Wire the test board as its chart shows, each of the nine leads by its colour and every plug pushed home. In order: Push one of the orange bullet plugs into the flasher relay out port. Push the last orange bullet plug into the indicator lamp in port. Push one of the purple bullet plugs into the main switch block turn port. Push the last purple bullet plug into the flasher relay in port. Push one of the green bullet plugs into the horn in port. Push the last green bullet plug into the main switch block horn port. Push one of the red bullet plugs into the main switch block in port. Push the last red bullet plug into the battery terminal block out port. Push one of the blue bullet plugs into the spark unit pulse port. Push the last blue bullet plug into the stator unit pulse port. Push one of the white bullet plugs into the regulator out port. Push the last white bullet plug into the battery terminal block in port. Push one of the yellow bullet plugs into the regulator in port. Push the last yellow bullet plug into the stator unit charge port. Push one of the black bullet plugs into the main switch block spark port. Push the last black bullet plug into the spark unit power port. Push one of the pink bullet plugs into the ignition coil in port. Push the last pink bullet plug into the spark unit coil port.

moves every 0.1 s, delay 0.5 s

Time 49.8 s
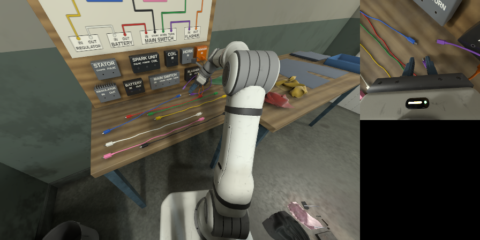C544 R515598415448585512523500597029e539529317

R501508500
R501508500
R500505500
R500502500
hold
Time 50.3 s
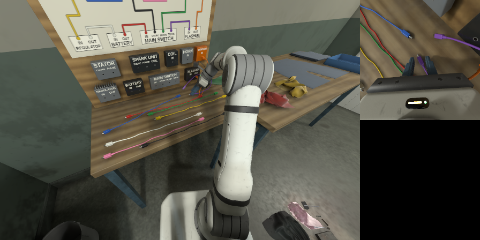C544 R519604418448585510518500598029e541532322

R500503500500500500471
hold
hold
hold
hold
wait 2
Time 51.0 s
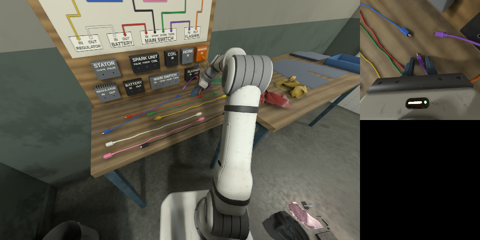C544 R519607418448585510518500598029e541533323

hold
R496499499
R490494495
R482489490
R478487485
